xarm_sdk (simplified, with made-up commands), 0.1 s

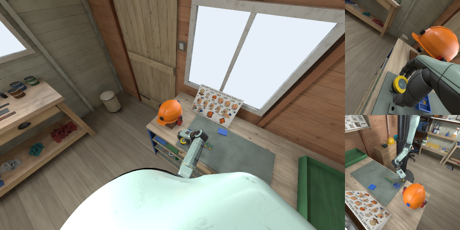R 394 -383 58, 0 -1 -100, 99 12 0, 60, tips 19 16 149, 31 95 150, 8 96 150, -13 49 80. Base. Head -36 52. Camera 91 -44 980, 50 -36 -78, -59 -81 0
arm.set_servo_cartesian([393.7, -383.0, 58.1, 180.0, 0.4, 96.9])
arm.set_gripper_position(445)
arm.move_thumb(19.3, 16.2, 148.6)
arm.move_index(30.9, 95.2, 149.8)
arm.move_middle(8.2, 96.0, 150.0)
arm.move_ring(-13.4, 48.5, 79.6)
base.move(0.0, 0.0, 0.0)
head.move(-35.9, 51.7)

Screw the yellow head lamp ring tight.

arm.set_servo_cartesian([393.9, -384.3, 57.9, 179.9, -0.3, 115.9])
arm.set_gripper_position(422)
arm.move_thumb(19.3, 19.2, 148.6)
arm.move_index(30.9, 93.2, 149.8)
arm.move_middle(8.2, 93.1, 150.0)
arm.move_ring(-13.4, 48.0, 78.9)
head.move(-35.7, 51.7)
